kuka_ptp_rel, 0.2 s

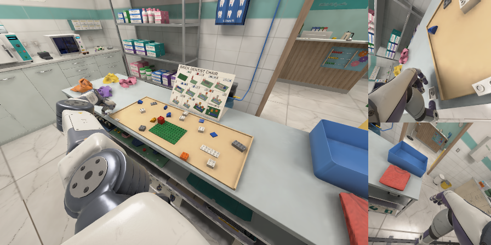R joints -50 79 98 115 94 -100 15, 351 -486 308, 0 0 -100, 100 0 0, 96, tips 15 -12 123, 21 106 124, 4 106 125, -13 107 122, -28 104 102. L joints 109 100 -135 27 127 -35 -57, 144 979 11, -22 32 -92, -82 -57 0, 28, tips 16 -17 107, 16 -77 107, 6 -44 74, -10 -40 66, -21 -39 59. Torso joints 657. Base. Head 52 39. Camera 103 67 519, 48 61 -63, 78 -62 0

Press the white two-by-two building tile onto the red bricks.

R: PTP_REL {A1 0.03, A2 -0.06, A3 0.04, A4 0.02, A5 0.02, A6 -0.04, A7 -0.03}
L: PTP_REL {A1 4.90, A2 -0.23, A3 -6.13, A4 -1.09, A5 2.23, A6 0.52, A7 -1.45}
L: GRIP(28.7)
